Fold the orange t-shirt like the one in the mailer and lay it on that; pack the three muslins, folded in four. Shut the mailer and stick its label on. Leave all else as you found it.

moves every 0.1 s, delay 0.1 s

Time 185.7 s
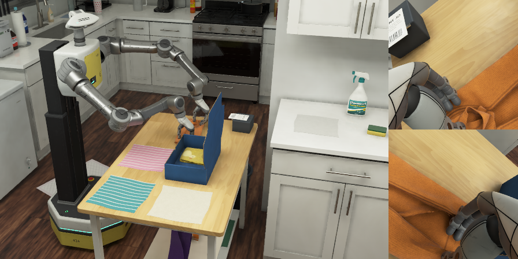C527 R482807822469595507593532481026t515529634i525572635m507572636r489572631e399755774 L504805873465594507408465519026t515471634i525428636m507428635r489428631e450705934

R501492500499500497500 L500492501499500496500
R501490501499500496500 L500491501500500496500
R501489501499500496500 L501489500500500496500
R500488500499500496500 L500487500499500497500
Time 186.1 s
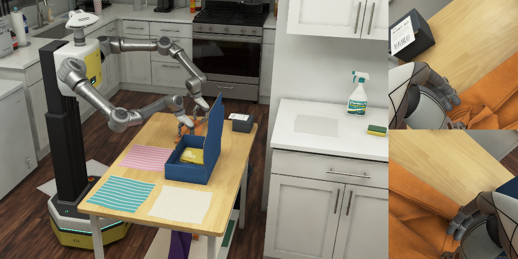C527 R483803822474596505594526480026t515529634i525572635m507572636r489572631e399754773 L505801873472596506406471520026t515471634i525428636m507428635r489428631e450700935

R500486500500500497500 L499486501499500497500
R499486501500500497500 L499486501499500497500
R499487501499500497500 L499487500500500497500
R499490500 L499490501500500498500
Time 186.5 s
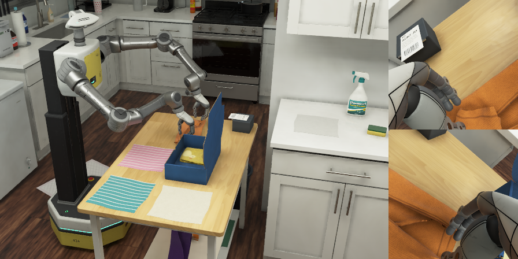C527 R484799822478598504595522480026t515529634i525572635m507572636r489572631e398753771 L505797873475597505405475520026t515471634i525428636m507428635r489428631e450695937

R500492500500500499500 L499492500
L499496501500500499500
hold
hold
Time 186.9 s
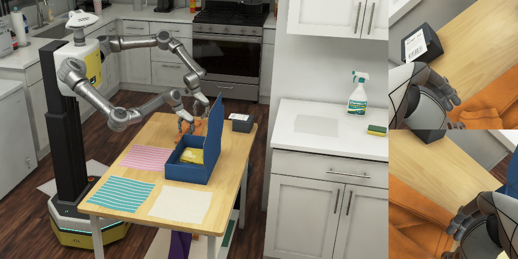C527 R484797822479598504596521480026t515529634i525572635m507572636r489572631e399753771 L505795874477597505405476520026t515471634i525428636m507428635r489428631e450693937

hold
hold
L498499500
hold
L498499500
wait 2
B502500500
B510500500
B521500500
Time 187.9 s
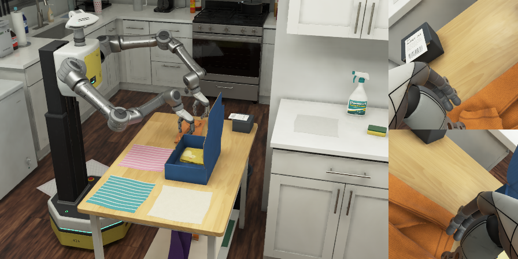C527 R484797822479598504596521480026t515529634i525572635m507572636r489572631e400753771 L506795873477597505405476520026t515471634i525428636m507428635r489428631e451693937

B530500500
B534500500
R500500500 B532500500
B523500500
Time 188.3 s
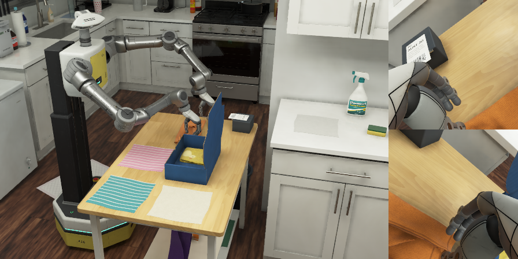C527 R497797819479598504596522480026t515529634i525572635m507572636r489572631e413753768 L519796871476597505405476520026t515471634i525428636m507428635r489428631e464694934

B511500500
hold
hold
hold
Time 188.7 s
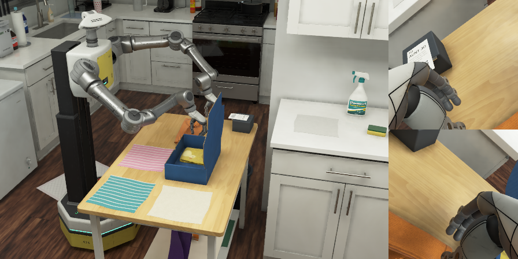C527 R500796818479598504596521480026t515529634i525572635m507572636r489572631e416753767 L522794870477597505405476520026t515471634i525428636m507428635r489428631e467693934

hold
R501498504500497500500t500499500i500501500m500502499r500502500 L499498505500500500500
R499493510500493499500t499495500i500505500m500505499r500505500 L495493512500500498500
R498489516500490498500t499492500i500508500m500508500r500508500 L492488520499500497500
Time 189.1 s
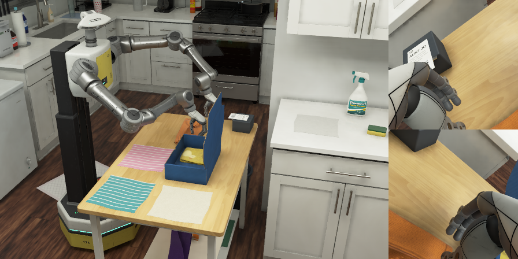C527 R501796819479598504596521483028t515529634i525573635m507573635r489573631e416752767 L522794871477597505405476520026t515471634i525428636m507428635r489428631e466691936

R498488520501487497500t498490500i500510500m500510500r500510500 L491486524499500497500
R500487524501485497500 L491486528499500497500
R500488525501484497500 L491486529499500496500
R500489525501483497500 L490486530500500497500
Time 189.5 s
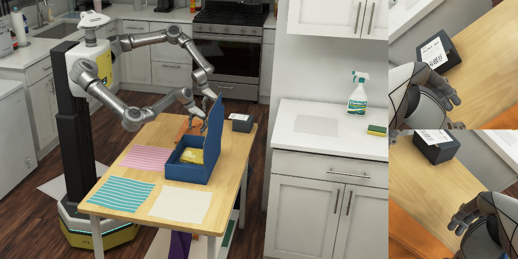C527 R501791828482598501598518502048t513519634i525583635m507583635r489584631e419750769 L519789882482598503404482520026t515471634i525428636m507428635r489428631e463683947

R499490525501483497500 L490485529500500497500
R499491525501483498500 L489486529500500497500
R498492526501484498500 L489486528499500496500e489485522
R498493526501484497500 L489486528499500496500
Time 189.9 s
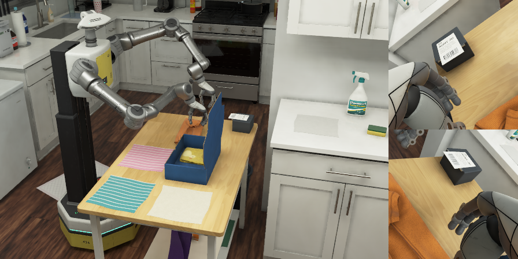C527 R501788839486599497595514527049t513518634i525584635m507584635r489584631e422748772 L515783894488599502403488521026t515471634i525428636m507428635r489428631e459675958

R499494525501484497500 L489486528500500497500
R499496525501483497500 L489486528500500497500
R498498526501483497500 L489487528500500497500
R498498526501483498500e508493511 L489487527500500497500
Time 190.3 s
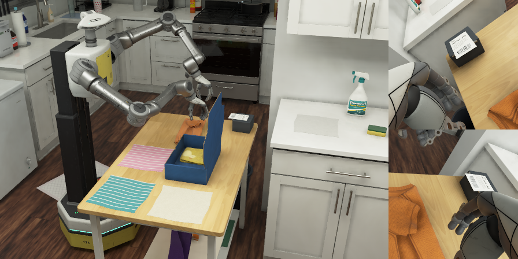C527 R501786852492600495585510552049t513518634i525584635m507584635r489584631e425746776 L511777908494600501402494521026t515471634i525428636m507428635r489428631e452670969

R499498525502484498500e509492512 L489487527500500497500
R499500525502484498500 L488487527500499497500
R498502525502483499500 L488488527500499498500
R498502525502483499500 L488488526499500498500e480503528
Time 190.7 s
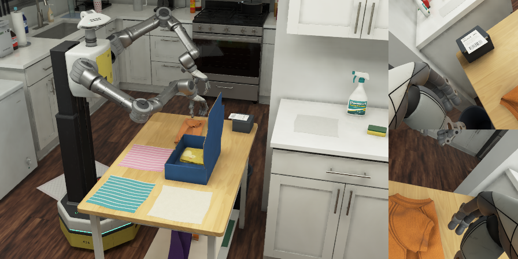C527 R501787861495600495572507569049t513518634i525584635m507584635r489584631e428743781 L507773918499600500402499520026t515471634i525428636m507428635r489428631e443666981

R498502525503483499500 L489488526499501498500e478505530
R498503526503484499500 L489488527500500497500
R497504526502484499500 L488488526500500497500
R497506525502483498500 L488488525500500497500
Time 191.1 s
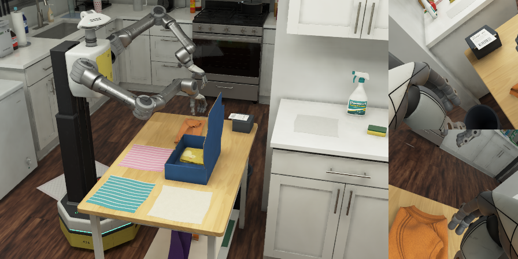C527 R501788873497600497552504585049t513518634i525584635m507584635r489584631e431742789 L503768930503600499402503520026t515471634i525428636m507428635r489428631e432667994

R498506526502483498500 L488488524499500498500
R497507525502484499500 L489489523499500498500
R497507522502486499500 L490491521500500498500e477508520
R498506517502489499500 L492492517500500498500
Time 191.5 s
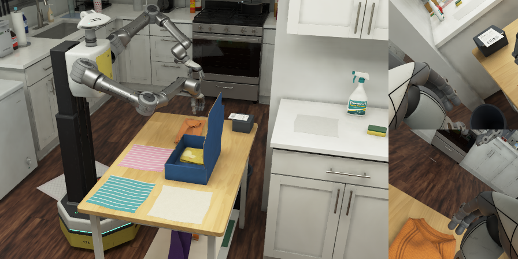C527 R500792885499600499528501596049t513518634i525584635m507584635r489584631e434741799 L499763942507600498402507521026t515471634i525428636m507428635r489428631e421669999

R498504513501492499500 L493494512
L496496505500500499500
R499500501500499500500
L498499499
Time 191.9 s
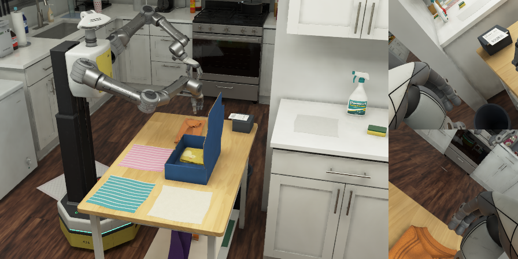C527 R500794889500600500521500598049t513518634i525584635m507584635r489584631e435741803 L497762945509600498403509520026t515471634i525428636m507428635r489428631e417670999

hold
hold
R498502500499500500500
R498505500498500500500
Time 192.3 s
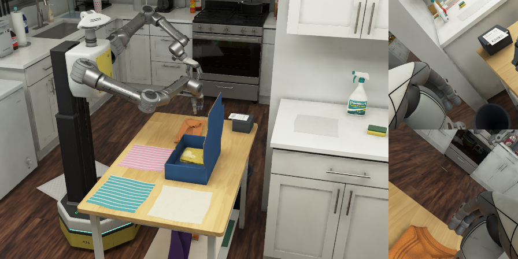C527 R500794889500600500520501598049t513518634i525584635m507584635r489584631e435741803 L497762945509600498402509520026t515471634i525428636m507428635r489428631e416670999

R498509501497500500500
R498512501497500500500
R498514502496500501500 L499499499
R498515502496500501500
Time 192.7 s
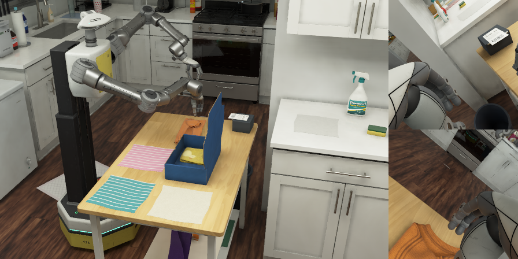C527 R500799889499600495520505598049t513518634i525584635m507584635r489584631e435742807 L497762945509600498402509520026t515471634i525428636m507428635r489428631e416670999

R498515501497500500500
R499515499
R498514499499500500500
R498513499
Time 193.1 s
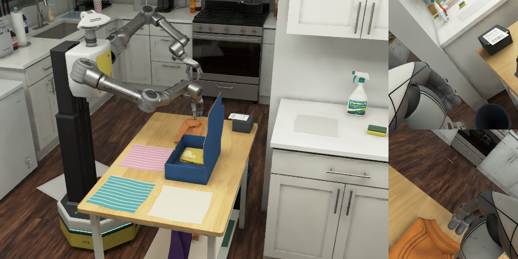C527 R500805890498600491520509598049t513518634i525584635m507584635r489584631e434744810 L497762945509600498402509520026t515471634i525428636m507428635r489428631e417670999

R498510500
R499507499
R499503499
hold
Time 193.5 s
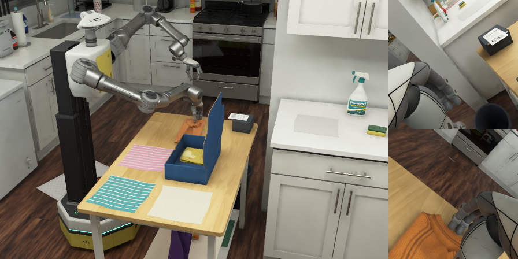C527 R500810890498600491520509597049t513518634i525584635m507584635r489584631e434745811 L497762945509600498402509520026t515471634i525428636m507428635r489428631e417670999

hold
R498500498t501504500i500497500m500497500r500496500
R498500497501500500500t501506500i500496500m500496500r500495500
R498500496i500496500m500496500r500495500
R498500496501500499500t501504500i500496500m500496500r500495500
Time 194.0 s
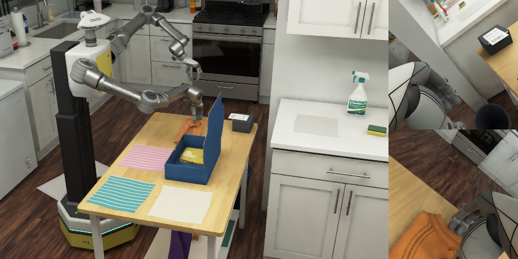C527 R500810889498600492520509598043t514521634i525581635m507580635r489580632e433746810 L497762945509600498402509520026t515471634i525428636m507428635r489428631e417670999

R498500496501500499500t501504500i500496500m500496500r500495500
R498500496502500500500i500496500m500496500r500495500
R498500496t501504500i500496500m500496500r500495500
R497501496t501504500i500496500m500496500r500495500
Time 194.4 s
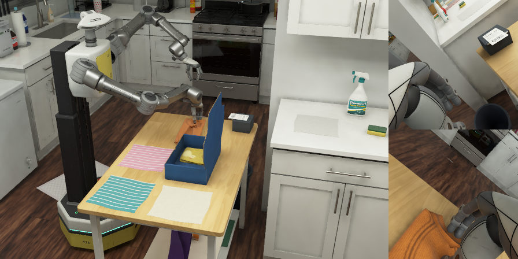C527 R500810888498600493520507598034t514525634i525576635m507576635r489574632e433747808 L497762945509600498402509520026t515471634i525428636m507428635r489428631e417670999

R497501496501500499500i500496500m500496500r500495500
R497501496t501503500i500496500m500496500r500494500
R498501496502500500500t501503500i500496500m500496500r500494500
R498501496t500503500i500496500m500496500r500494500
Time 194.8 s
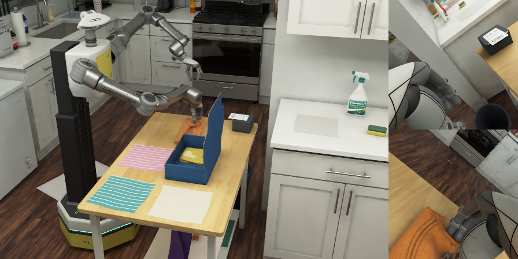C527 R499810887499600494520506598025t515529634i525571635m507570635r489567632e432747806 L497762945509600498402509520026t515471634i525428636m507428635r489428631e417670999

R498501496t500503500i500496500m500496500r500494500
R498502496501500500500i500496500m500496500r500494500
R498502497t500502500i500496500m500496500r500494500
Rt500502501i500496500m500496500r500494500
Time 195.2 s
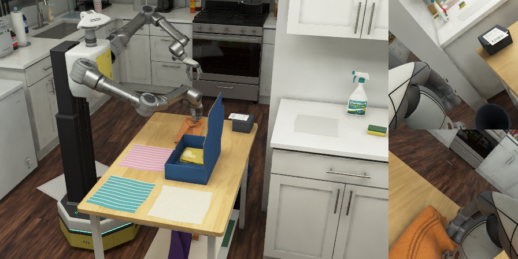C527 R499810886499600495520505598016t516533633i525566635m507565635r489559632e432748805 L497762945509600498402509520026t515471634i525428636m507428635r489428631e417670999

Rt500502501i500495500m500496500r500494499
R498502499501501500500t500503500i500495500m500496500r500495499
Rt501505500i500495500m500496500
R498502499501500500500i500495500m500495500r500498500
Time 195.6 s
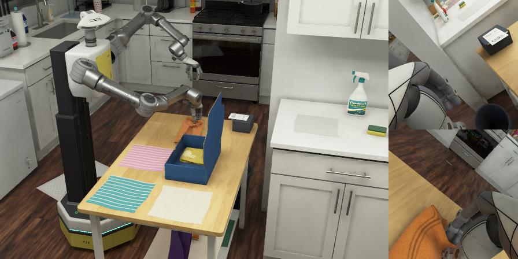C527 R499810885499600496521504598009t516535634i525560636m507560635r489553631e432748805 L497762945509600498402509520026t515471634i525428636m507428635r489428631e417670999

Rt501506500i500494500m500495500
Rt500501500i500493499m500495500
Ri500493498m500494500
Rt501507498i499496498m499498499
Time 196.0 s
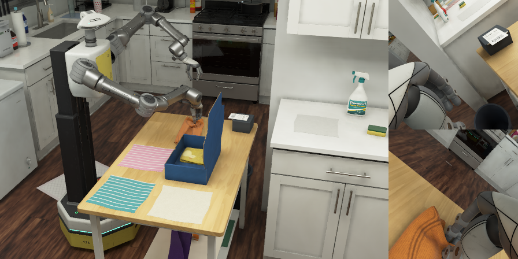C527 R499809886499600496520504598004t516535635i526555636m507556636r489551631e432748805 L497762945509600498402509520026t515471634i525428636m507428635r489428631e417670999

Rt502513497i498495498m499498498
Rt502516496i498493498m499498498
Rt502515496m500497498
Rt502514496
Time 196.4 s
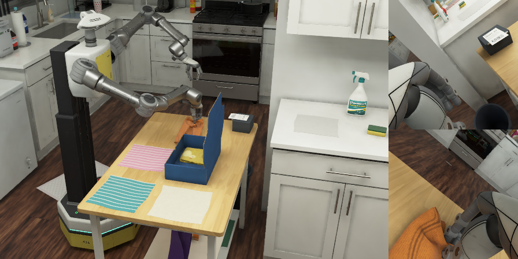C527 R499810885499600496520504598002t516537635i526554636m506556636r489551631e432748805 L497762945509600498402509520026t515471634i525428636m507428635r489428631e417670999

Rt502514496
Rt502514496
Rt502515496
R498501499t502515496e501498501
R498498500t502515496
R498495501501500500500t502515496
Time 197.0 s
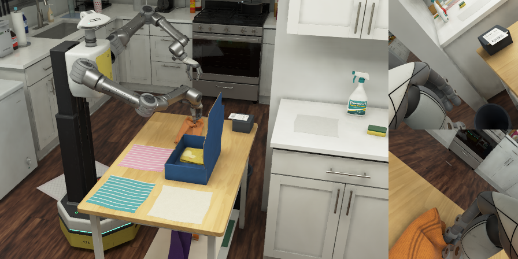C527 R499809885499600496520504598002t516537635i526554636m507556636r489551631e432747804 L497762945509600498402509520026t515471634i525428636m507428635r489428631e417670999

R499491501502500500500t502514496m500495498
R499488501t502514496
R499486501502500499500t502514496
R499487501t502515496m499495498
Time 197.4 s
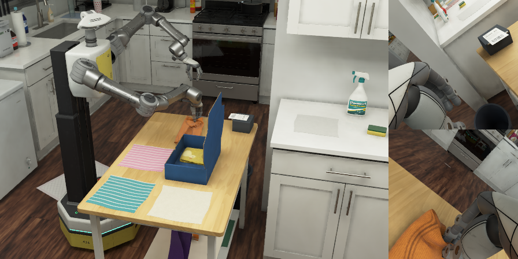C527 R499806886499600498520502598002t516537635i526554636m507556636r489551631e433746803 L497762945508600498402509520026t515471634i525428636m507428635r489428631e416670999

R499489501t502515496
R499491501501500500500t502515496i497492497
R499493500t502515495
R499495500t502515496
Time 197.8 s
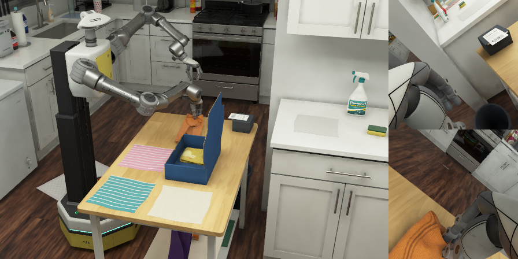C527 R499802887500600499520501598001t516538635i525554636m507557636r489551631e433745802 L497762945509600498402509520026t515471634i525428636m507428635r489428631e416670999

Rt502515495m500494497
Rt502515495
Rt502515495
Rt502515496
Rt502515496
R498499498t502515496
Rt502515496
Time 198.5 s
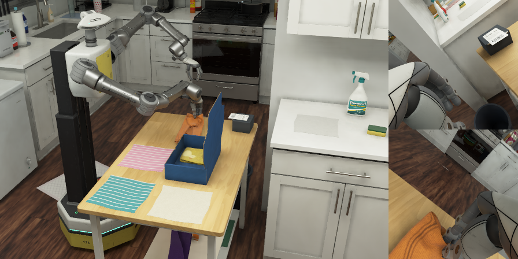C527 R500801887500600500520500598001t516538635i525554636m507556636r489551631e433745802 L497762945509600498402509520026t515471634i525428636m507428635r489428631e416670999

Rt502515495
Rt502515495
Rt502515495
Rt502515496m499494498
R499498502t502515496
R500497505t502515496
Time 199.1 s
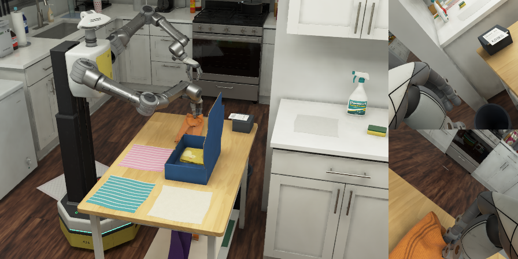C527 R499801887500600500520501598001t516537635i525554636m507556636r489551631e433745802 L497762945509600498402509520026t515471634i525428636m507428635r489428631e416670999

R500494509t502515495
R501492512t502516495
R501490512t502516495
R500489508t502516495
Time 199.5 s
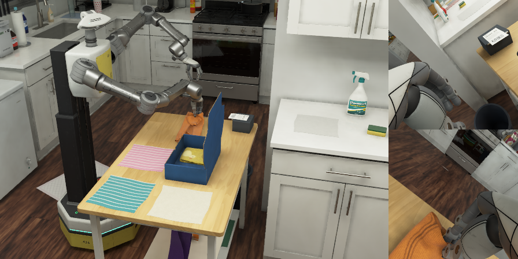C527 R500799892500600500520501598001t516537635i525554636m507556637r489551631e435743807 L497762945509600498402509520026t515471634i525428636m507428635r489428631e416670999

R499488502501500499500t502516495
R498487496502500499500t502516495
R497486491502500500500t502516495
R496485488502500500500t502516495
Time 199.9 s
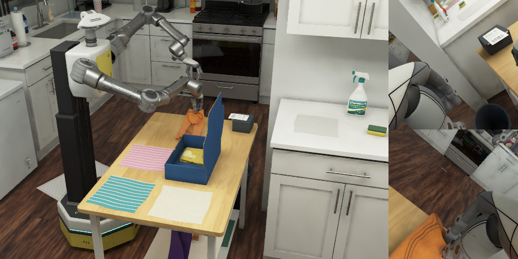C527 R500794892501600501520499598001t516537635i525554636m507556637r489551631e435742804 L497762945509600498402509520026t515471634i525428636m507428635r489428631e417670999

R496486485502500500500t502516495
R496487484503500500500t502516495
R496488484t502516495
R495490485502500500500t502516495
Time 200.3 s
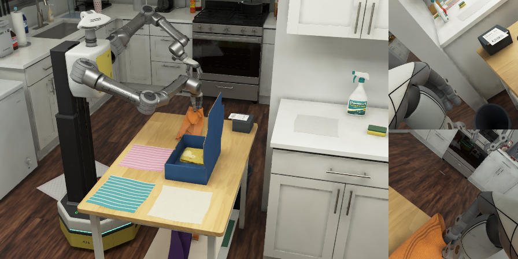C527 R499788885501600505520495598001t516537635i525554636m507556637r489551631e434741796 L497762945509600498402509520026t515471634i525428636m507428635r489428631e416670999

R495492485502500499500t502516495
R496492484502500499500t502515495e497498485
R496492484502500500500t502515495e497497486
R496493484502500500500t502516495e497498487
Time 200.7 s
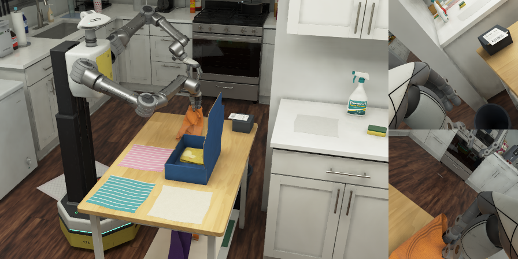C527 R498785880502600507520493598001t516537635i525554636m507556637r489551631e432741789 L497762945508600498402509520026t515471634i525428636m507428635r489428631e417670999

R495494484502500500500t502516496
R496494483502500500500t502516496
R495494482502500500500t502516495
R495495481502500500500t502516495
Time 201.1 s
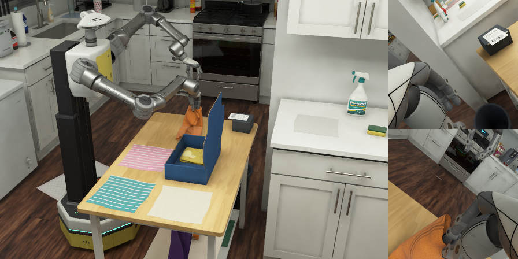C527 R496783872502599510520489597001t516538636i525554636m507556637r489551631e429741782 L497762945508600498402509520026t515471634i525428636m507428635r489428631e417670999

R495496482502500500500t502516495
R496497483502500500500t502516495
R496497485t502516495
R497498488501500500500t502516495
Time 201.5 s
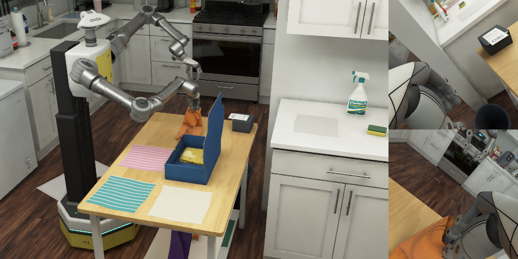C527 R495782866503599513520487597001t516538636i525554636m507556637r489551631e426742776 L497762945509600498402509520026t515471634i525428636m507428635r489428631e417670999

R497499492t502516495
Rt502516495
Rt502516495
Rt502516495
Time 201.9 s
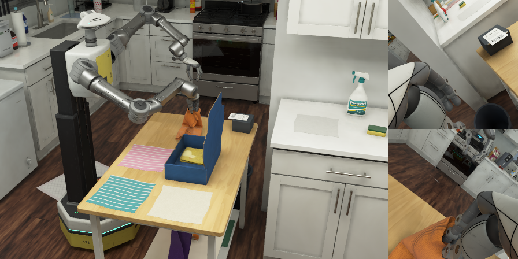C527 R495782864503599513520486597001t516538636i525554636m507556637r489551631e425743774 L497762945508600498402509520026t515471634i525428636m507428635r489428631e417670999

Rt502516495
R499499499t502516495
Rt502516495
Rt502516495
R498499497t502516495
R497499493501500500500t502516495
R497500489502500499500t502516495
